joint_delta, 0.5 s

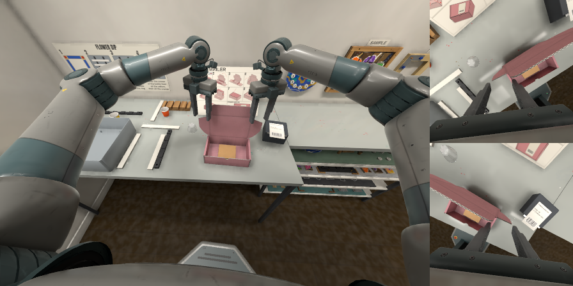R joints 93 27 -85 87 -87 98 -142, 660 -131 1010, -3 0 -100, 38 -92 -1, 60. L joints 90 26 -80 86 -89 101 -144, 660 126 1008, -4 0 -100, -41 -91 2, 60. Torso joints 692. Base. Camera 135 9 1415, 66 7 -75, 11 -99 0

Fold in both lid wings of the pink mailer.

R485490493471489490474500 L487495492482482484489500 B500500500
